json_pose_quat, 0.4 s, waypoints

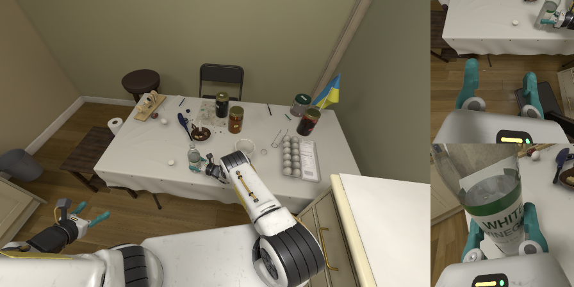R 571 27 809, 63 75 -17, 77 -64 0, 63. L 274 363 1030, 75 -23 -62, -42 -89 -19, 72. Camera 18 -9 1629, 63 -8 -77, -13 -99 0
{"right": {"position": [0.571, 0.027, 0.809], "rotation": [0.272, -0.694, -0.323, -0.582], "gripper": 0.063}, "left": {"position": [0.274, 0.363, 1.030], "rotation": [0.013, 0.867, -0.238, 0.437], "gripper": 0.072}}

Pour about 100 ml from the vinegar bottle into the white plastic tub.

{"right": {"position": [0.571, 0.028, 0.820], "gripper": 0.061}, "left": {"rotation": [0.012, 0.867, -0.238, 0.438]}}
